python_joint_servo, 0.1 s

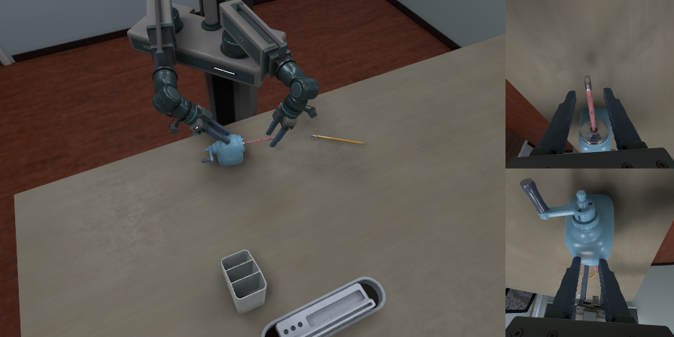R joints -36 83 83 43 -85 -85, 432 306 109, -32 60 -73, -88 -48 0, 26. L joints 54 11 11 19 -100 -103, 336 432 63, 16 -34 -93, 78 62 -9, 41. Torso joints 622. Camera 1070 695 958, -53 -24 -81, -42 91 0
right.servo_j([-0.629, 0.083, 0.083, 0.742, -1.478, -1.479])
right.gripper.move(0.026)
left.servo_j([0.944, 0.011, 0.011, 0.338, -1.753, -1.795])
left.gripper.move(0.041)
torso.move(0.622)

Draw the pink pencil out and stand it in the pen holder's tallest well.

left.gripper.move(0.004)
